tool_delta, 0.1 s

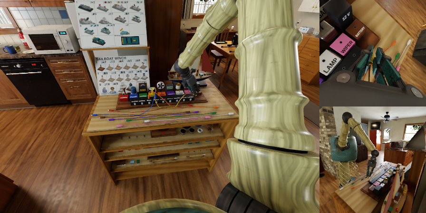R 248 497 774, 53 83 15, 47 -13 -87, 11. Base. Head -29 39. Camera 620, 0 64 77, 100 0 0

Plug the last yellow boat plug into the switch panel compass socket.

R490480467503483492489
